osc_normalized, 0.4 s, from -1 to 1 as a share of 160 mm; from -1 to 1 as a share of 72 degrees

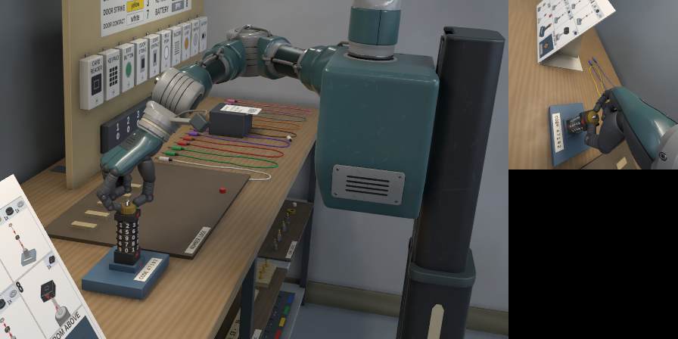R 435 15 130, 1 1 -100, 65 76 1, 11, tips 16 29 107, 17 66 108, 7 44 64, -10 41 57, -22 41 52. Base. Camera 16 1088 605, 17 -93 -32, -98 -20 6

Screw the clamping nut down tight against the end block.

[0.001, -0.010, -0.014, -0.007, 0.015, -0.568, 1.00, 0.000, 0.000, 0.000, 0.000, 0.000, 0.000, 0.000, 0.007, -0.010, -0.003, 0.007, -0.007, 0.000, 0.000, 0.000, 0.000, 0.000, 0.000]
